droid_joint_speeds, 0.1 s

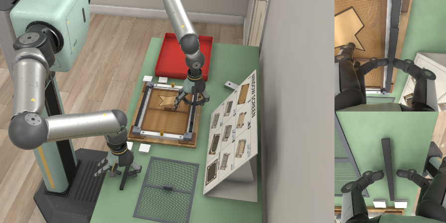R joints 94 74 -122 124 -63 -15 -44, 370 -356 848, 5 3 -100, -100 0 -5, 24, tips 0 -22 129, 23 103 129, 0 20 131, -23 102 129. L joints 100 4 -126 77 -56 16 -14, 585 22 888, 3 -1 -100, 100 1 3, 7, tips 0 14 129, 23 -79 145, 0 -10 131, -23 -78 145. Torso joints 770. Base. Camera 670 -1199 2025, -12 71 -69, 99 16 0

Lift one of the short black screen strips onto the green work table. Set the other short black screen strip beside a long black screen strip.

[0.00, 0.00, 0.00, 0.00, 0.00, 0.00, 0.00, 0.80, 0.000, 0.000, 0.000, 0.000, 0.000, 0.000, 0.000, 0.000, 0.000, 0.000, 0.000, 0.000, 0.00, 0.00, 0.00, 0.00, 0.00, 0.00, 0.00, 0.94, 0.000, 0.011, 0.010, 0.000, 0.000, 0.000, 0.000, -0.020, 0.000, 0.000, 0.000, 0.000, 0.000, 0.000, 0.000, 0.00]
